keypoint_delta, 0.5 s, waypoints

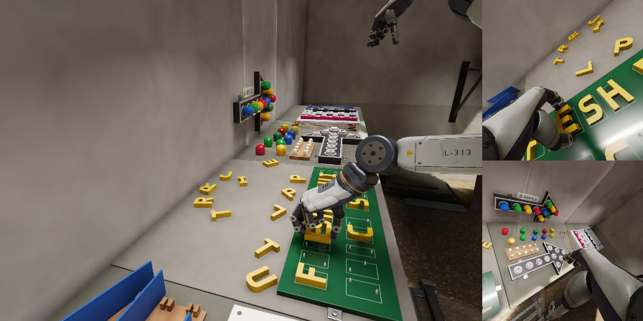R 488 -48 1015, 0 100 0, -25 0 97, 96, tips 15 -12 123, 21 106 124, 4 106 125, -13 107 122, -28 104 102. L 163 368 525, 1 100 1, 94 -1 -34, 50, tips 15 -13 124, 24 -78 125, 6 -78 125, -10 -43 56, -22 -42 51. Base. Camera 413, -1 34 94, 100 3 0

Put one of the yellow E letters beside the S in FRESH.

R500500500 L499507501487501504514501494t501482498i499509499m500509498r500501500l500500500 B500500500
